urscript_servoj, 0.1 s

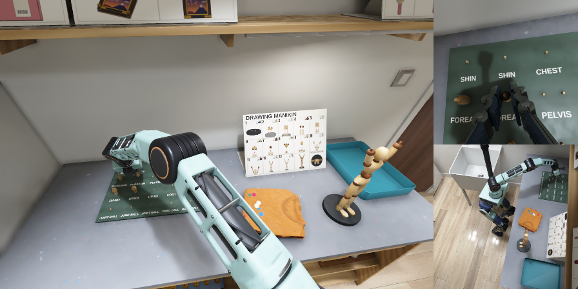R joints -41 67 17 55 -47 39 57, 598 542 840, 47 17 -87, 33 -94 -1, 16. Torso joints 345. Base. Head 3 39. Camera 6 140 1493, 78 4 -63, 5 -100 0
servoj([-0.7074, 1.1687, 0.3050, 0.9683, -0.8224, 0.6775, 0.9959])
rq_move(226)
set_torso([0.345])
set_base([0.000, 0.000, 0.0000])
set_head([0.0499, 0.6798])

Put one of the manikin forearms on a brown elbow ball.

servoj([-0.6407, 1.0483, 0.3458, 1.1029, -0.8232, 0.6910, 1.0386])
rq_move(255)
set_head([0.0516, 0.6804])
